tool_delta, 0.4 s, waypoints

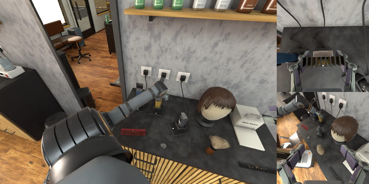R 479 358 267, -55 66 51, 78 19 60, 106. L 144 579 575, 16 83 54, 96 -1 -28, 80. Camera 710, 0 68 74, 100 0 0

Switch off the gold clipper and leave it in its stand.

R500500500500500500500 L500501490
